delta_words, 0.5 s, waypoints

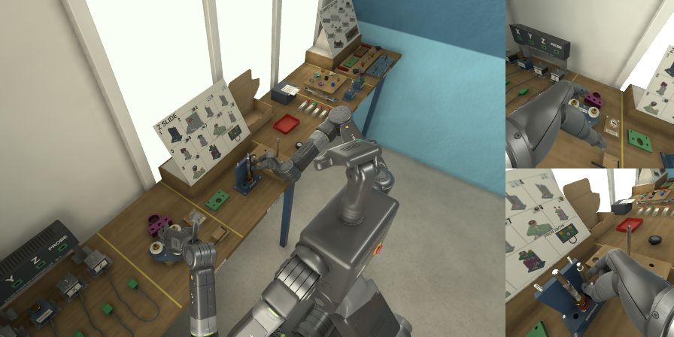R -9 1042 953, -77 62 17, 21 0 98, 1, tips 15 35 124, 16 57 125, 7 45 62, -10 43 56, -22 42 51. L -257 931 572, 3 64 76, 100 0 -4, 96, tips 15 12 123, 21 -106 124, 4 -106 125, -13 -107 122, -28 -104 102. Base. Camera 1145, -1 74 67, 100 2 0

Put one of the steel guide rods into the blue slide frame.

R down 11 close 1t500511496i502488496m500500500r500500500l500500500 L right 0 B500500500
